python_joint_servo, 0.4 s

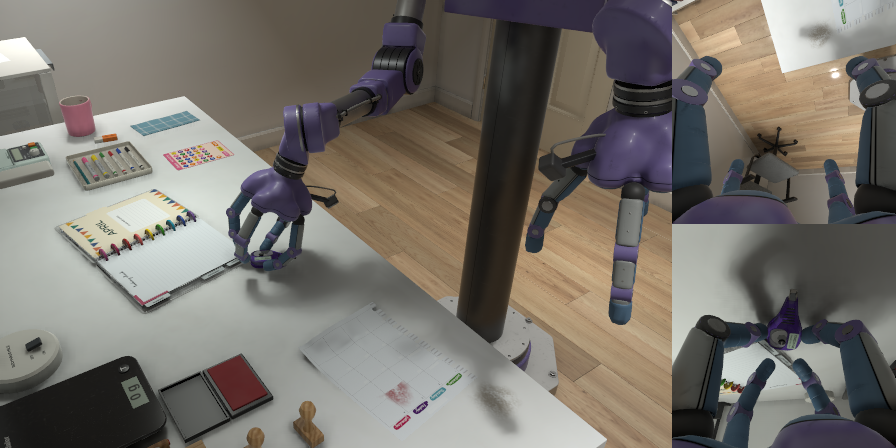R joints 29 -7 68 5 -94 28, 728 -259 38, 31 -26 -91, 95 11 30, 53, tips 0 -41 178, 38 4 177, 0 31 175, -31 0 175. L joints 70 6 38 118 141 -147, 776 372 307, -4 16 -99, 9 -98 -17, 195, tips 0 110 179, 110 0 179, 0 -110 179, -110 0 179. Camera 1451 392 726, -71 -45 -55, -54 84 -1
right.servo_j([0.500, -0.126, 1.185, 0.094, -1.646, 0.482])
right.gripper.move(0.053)
right.move_thumb(0.000, -0.041, 0.178)
right.move_index(0.038, 0.004, 0.177)
right.move_middle(0.000, 0.031, 0.175)
right.move_ring(-0.031, 0.000, 0.175)
left.servo_j([1.218, 0.100, 0.664, 2.051, 2.455, -2.570])
left.gripper.move(0.195)
left.move_thumb(0.000, 0.110, 0.179)
left.move_index(0.110, 0.000, 0.179)
left.move_middle(0.000, -0.110, 0.179)
left.move_ring(-0.110, 0.000, 0.179)

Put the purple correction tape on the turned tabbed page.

right.servo_j([0.514, -0.132, 1.284, 0.157, -1.787, 0.504])
right.gripper.move(0.032)
right.move_thumb(0.000, -0.032, 0.175)
right.move_index(0.028, -0.004, 0.174)
right.move_middle(0.000, 0.026, 0.174)
right.move_ring(-0.026, 0.000, 0.174)
